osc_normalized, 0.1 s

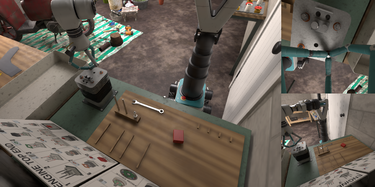R 458 -521 148, 0 0 -100, -41 -91 0, 7, tips 0 -8 165, 9 5 167, -9 6 166. Base. Camera 905 -74 662, -57 -25 -78, -32 94 -7

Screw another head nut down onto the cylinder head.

[0.000, -0.001, -0.002, -0.001, 0.000, -0.012, 1.00, 0.000, 0.000, 0.000, 0.018, 0.009, 0.015, -0.018, 0.009, 0.017, 0.000, 0.000, 0.000]
